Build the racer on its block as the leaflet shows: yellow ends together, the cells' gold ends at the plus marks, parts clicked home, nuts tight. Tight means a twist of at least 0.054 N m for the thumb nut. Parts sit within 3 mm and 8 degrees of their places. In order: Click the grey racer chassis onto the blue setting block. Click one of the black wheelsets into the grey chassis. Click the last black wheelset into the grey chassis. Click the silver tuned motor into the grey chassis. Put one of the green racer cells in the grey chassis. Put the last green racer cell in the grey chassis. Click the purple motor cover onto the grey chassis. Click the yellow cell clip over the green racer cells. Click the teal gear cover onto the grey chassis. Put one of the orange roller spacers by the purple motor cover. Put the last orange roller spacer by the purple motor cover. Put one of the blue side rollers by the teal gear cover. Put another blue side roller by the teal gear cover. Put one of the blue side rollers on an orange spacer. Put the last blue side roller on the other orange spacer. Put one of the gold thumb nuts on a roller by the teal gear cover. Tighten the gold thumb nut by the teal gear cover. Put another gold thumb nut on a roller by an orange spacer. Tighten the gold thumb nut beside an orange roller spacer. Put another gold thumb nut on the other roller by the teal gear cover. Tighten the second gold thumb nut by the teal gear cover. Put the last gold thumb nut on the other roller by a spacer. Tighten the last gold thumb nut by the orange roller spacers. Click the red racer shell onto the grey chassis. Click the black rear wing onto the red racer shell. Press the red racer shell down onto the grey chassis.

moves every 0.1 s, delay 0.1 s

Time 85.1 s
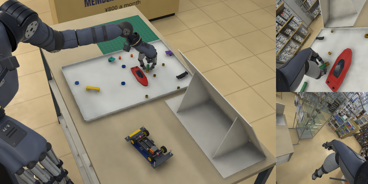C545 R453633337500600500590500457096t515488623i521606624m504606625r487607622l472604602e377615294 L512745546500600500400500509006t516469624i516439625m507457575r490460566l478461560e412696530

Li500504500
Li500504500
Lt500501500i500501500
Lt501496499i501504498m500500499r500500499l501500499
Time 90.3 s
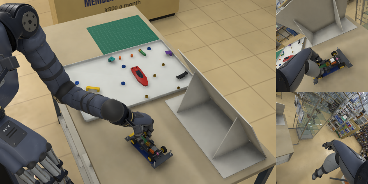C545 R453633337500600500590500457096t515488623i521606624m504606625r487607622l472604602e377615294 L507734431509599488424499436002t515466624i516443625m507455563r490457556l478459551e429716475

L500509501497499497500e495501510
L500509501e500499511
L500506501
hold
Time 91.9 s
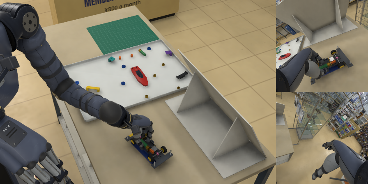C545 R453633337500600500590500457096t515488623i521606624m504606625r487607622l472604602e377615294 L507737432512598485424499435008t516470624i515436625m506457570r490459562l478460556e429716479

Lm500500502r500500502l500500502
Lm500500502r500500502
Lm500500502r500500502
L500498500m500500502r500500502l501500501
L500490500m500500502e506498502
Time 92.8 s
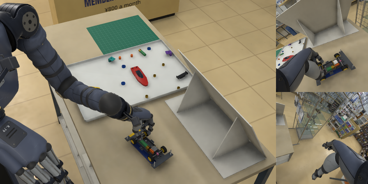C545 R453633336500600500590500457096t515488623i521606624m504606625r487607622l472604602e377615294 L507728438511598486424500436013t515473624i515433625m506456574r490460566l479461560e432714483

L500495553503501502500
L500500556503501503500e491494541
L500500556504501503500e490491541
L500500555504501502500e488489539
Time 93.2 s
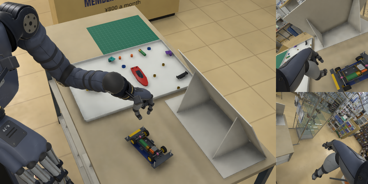C545 R453633337500600500591500457096t515488623i521606624m504606625r487607622l472604602e377615294 L507727462507599491422500437014t515473624i515433625m506456574r490460566l478461560e428712499

L500500555503501502500e485488538
L500501556503501502500
L500502556503501502500
L500503556503501502500
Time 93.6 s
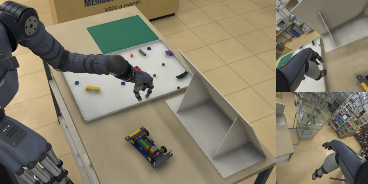C545 R453633337500600500591500457096t515488623i521606624m504606625r487607622l472604602e377615294 L507727486504600495421500438014t515473624i515433625m506456574r490460566l478461560e421706515

L500504556
L499505555502501501500
L499505555502501501500e481484524
L500505556502501501500
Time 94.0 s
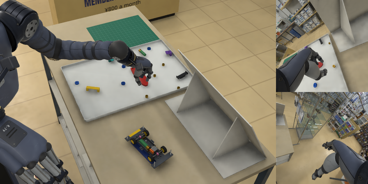C545 R453633337500600500590500457096t515488623i521606624m504606625r487607622l472604602e377615294 L506729510502600498420500439014t515473624i515433625m506456574r490460566l478461560e413700526

L500506556
L499507556501501500500
L499507555501501500500
L499507555
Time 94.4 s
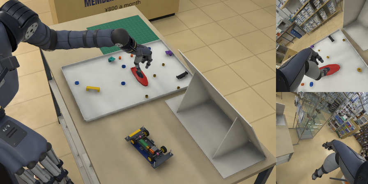C545 R453633337500600500590500457096t515488623i521606624m504606625r487607622l472604602e377615294 L506732535500600499419500441014t515473624i515433625m506456574r490460566l478461560e407695532

L500508555501501500500e495486512
L500508556e498486513
L499508556501501500500e501487511
L499509554
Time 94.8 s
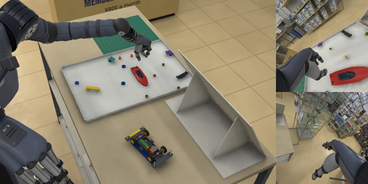C545 R453633337500600500590500457096t515488623i521606624m504606625r487607622l472604602e377615294 L506736559500600499419499442014t515473624i515433625m506456574r490460566l478461560e406689537

L499508550
L499506540501500500500
L500504528501501500500
L500502514
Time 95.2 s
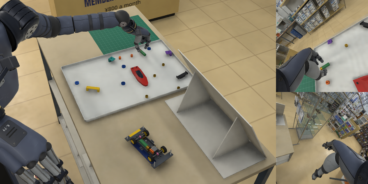C545 R453633337500600500590500457096t515488623i521606624m504606625r487607622l472604602e377615294 L506739576500600500418500443014t515473624i515433625m506456574r490460566l478461560e409685540

hold
L500500500
hold
L500501500
L500507499
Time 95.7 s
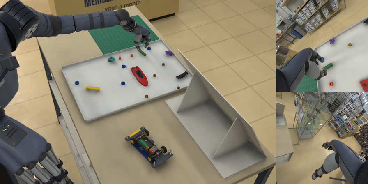C545 R453633337500600500590500457096t515488623i521606624m504606625r487607622l472604602e377615294 L506739578500600500418500443014t515473624i515433625m506456574r490460566l478461560e409685540

L500513499500501500500
L499515499
L499514500
L500509500
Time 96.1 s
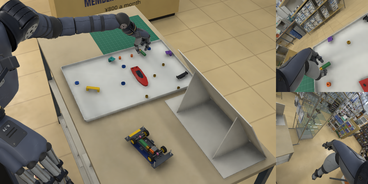C545 R453633337500600500590500457096t515488623i521606624m504606625r487607622l472604602e377615294 L506745577500600500417500444014t515473624i515433625m506456574r490460566l478461560e410687539

hold
hold
Lt500497500i500503500
Li500504500
hold
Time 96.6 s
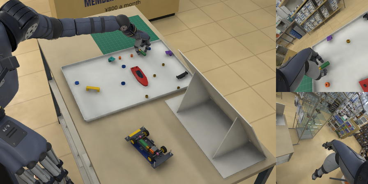C545 R453633337500600500590500457096t515488623i521606624m504606625r487607622l472604602e377615294 L506745577500600500417500444012t515472624i515434625m506456574r490460566l478461560e410687538

Lt500497500i500504500
Li500504500
Li500504500
Lt500497500i500505500
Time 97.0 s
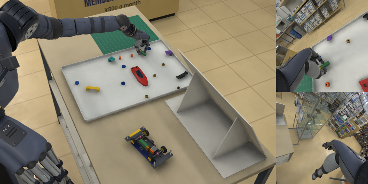C545 R453633337500600500590500457096t515488623i521606624m504606625r487607622l472604602e377615294 L506745577500600500417500444006t515469624i516439625m506456574r490460566l478461560e410687538

Li501505500
Lt500497501i501505500
Lt500499500i500503499
Lt501494498i501507497m500500498r500499498l501499498
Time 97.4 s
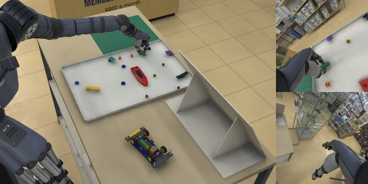C545 R453633337500600500590500457096t515488623i521606624m504606625r487607622l472604602e377615294 L506745577500600500417500444004t515468625i516442626m506456574r490460566l478461560e410687538

Lt501489496i501510496m500500497r500500497
Lm500500497r500500497l501500497
Lt501488497i502510497m500500497r500500497l501500497
Lt501489497m500500497r500500497
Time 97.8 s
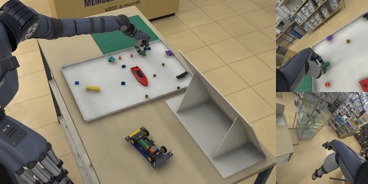C545 R453633337500600500590500457096t515488623i521606624m504606625r487607622l472604602e377615294 L506745577500600500417500444002t515467624i516443625m506456571r490460563l479461557e410687538

Lm500500497r500500497l500500498
Lm500500497r500500497l500500498
L500499500
L500491500m500500497r500499497l500499498
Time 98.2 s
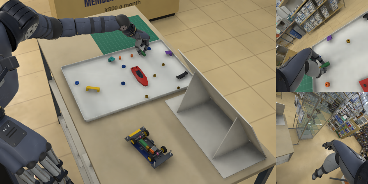C545 R453633337500600500590500457096t515488623i521606624m504606625r487607622l472604602e377615294 L506745577500600500417500444002t515467624i517443626m506456567r490460559l479460554e410687539

L500482497
L501479481m500500497l500499498
L501482464500499500500
L501487453m500499498r499499499l500499499e491507495
